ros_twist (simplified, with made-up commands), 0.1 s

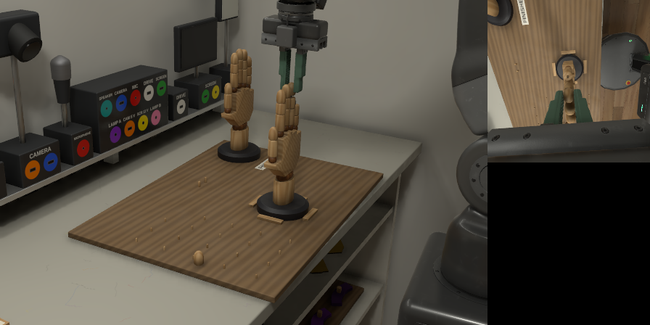R 461 -175 266, 1 -1 -100, -100 6 -1, 16. Base. Camera 55 940 585, 38 -85 -38, -91 -42 3

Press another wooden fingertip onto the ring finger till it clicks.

twist: {linear: {x: -0.001, y: -0.001, z: -0.018}, angular: {x: 0.00, y: 0.00, z: 0.00}}
gripper: {position: 0.000}
cmd_vel: {linear: {x: 0.000, y: 0.000}, angular: {z: 0.00}}
